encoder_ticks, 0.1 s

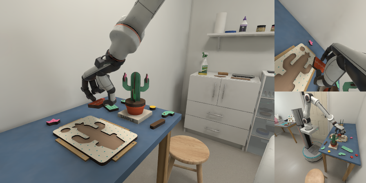R joints -8 21 114 -36 5 21, 683 91 102, 10 -15 -98, 96 29 5, 25, tips 23 34 155, 24 98 157, 10 64 89, -14 61 79, -31 60 72. Torso joints 516. Base. Camera 178 367 319, 70 -66 -28, -68 -73 2
1952,2289,3349,1633,2103,2292,25,23,34,155,24,98,157,10,64,89,-14,61,79,-31,60,72,516,0,0,2048

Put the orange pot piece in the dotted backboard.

1936,2263,3391,1374,2112,2565,10,24,42,153,25,89,154,10,64,89,-14,62,79,-31,60,72,516,0,0,2048
